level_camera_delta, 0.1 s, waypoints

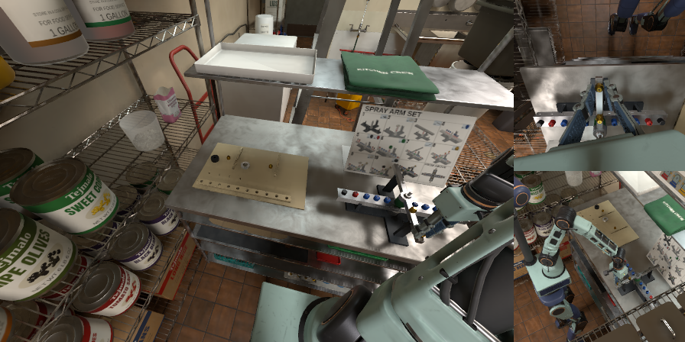R 494 537 238, 0 100 0, -100 0 -1, 22. Base. Camera 678, 0 75 66, 100 0 0

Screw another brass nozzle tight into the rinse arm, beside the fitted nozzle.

R500499500500498500505 B500500500
